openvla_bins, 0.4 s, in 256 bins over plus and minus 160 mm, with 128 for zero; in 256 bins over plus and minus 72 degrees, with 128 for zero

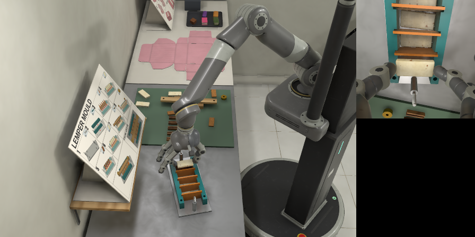R 27 170 1555, 0 74 67, -98 13 -15, 61, tips 0 -44 176, 30 101 173, 0 40 178, -30 100 173. Base. Camera 1269, -2 -74 -68

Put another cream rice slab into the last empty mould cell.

127 138 137 128 128 128 78 128 128 128 128 128 128 128 128 128 128 128 128 128 128 128
